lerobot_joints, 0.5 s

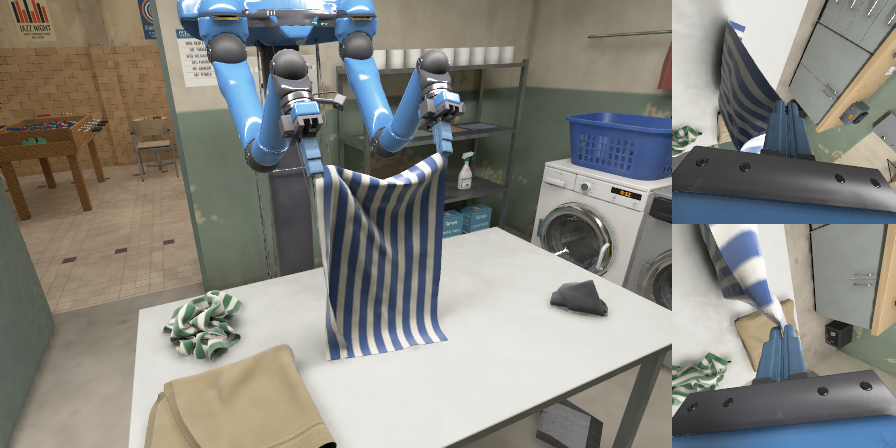R joints -6 37 104 -3 -107 94, 681 -166 1275, 56 0 -83, 83 0 56, 3. L joints -2 35 108 11 -106 -76, 668 155 1276, 58 -21 -79, 82 15 56, 2. Torso joints 837. Base. Camera 1393 -415 1476, -85 35 -39, 39 92 -3
{"right_j1.pos": -5.9, "right_j2.pos": 37.5, "right_j3.pos": 103.8, "right_j4.pos": -3.2, "right_j5.pos": -107.2, "right_j6.pos": 93.7, "right_grip.pos": 3, "left_j1.pos": -1.8, "left_j2.pos": 34.6, "left_j3.pos": 107.9, "left_j4.pos": 11.5, "left_j5.pos": -105.7, "left_j6.pos": -76.4, "left_grip.pos": 2, "t1.pos": 836.9, "forward.pos": 0.0, "left.pos": 0.0, "turn_left.pos": 0.0}

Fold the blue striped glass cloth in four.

{"right_j1.pos": -5.6, "right_j2.pos": 42.0, "right_j3.pos": 100.5, "right_j4.pos": -3.0, "right_j5.pos": -106.2, "right_j6.pos": 93.6, "right_grip.pos": 2, "left_j1.pos": -1.7, "left_j2.pos": 39.8, "left_j3.pos": 103.9, "left_j4.pos": 11.3, "left_j5.pos": -105.9, "left_j6.pos": -75.9, "left_grip.pos": 0, "t1.pos": 836.9, "forward.pos": 0.1, "left.pos": 0.1, "turn_left.pos": 0.0}
